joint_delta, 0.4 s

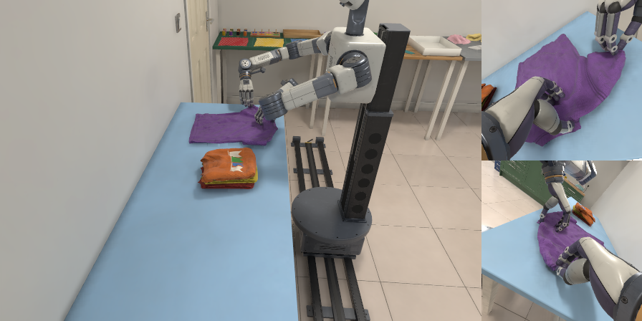R joints 54 55 -69 84 124 -70 -80, 487 -218 30, -12 24 -96, -7 97 24, 0, tips 15 43 122, 20 57 125, 4 54 124, -12 52 121, -27 53 109. L joints 68 11 -105 117 25 -98 121, 402 -54 16, 6 -12 -99, -99 -16 -4, 54, tips 16 -9 125, 21 -78 125, 4 -79 125, -12 -73 122, -28 -76 109. Torso joints 653. Base. Camera 428 1546 816, 5 -83 -55, -100 -7 1

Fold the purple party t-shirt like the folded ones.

R500501500501500500501500t501508497i500492497m500499499r500500500l500501500 L507505513507516501488511t499502500i500491500m500492500r500487500l500487500
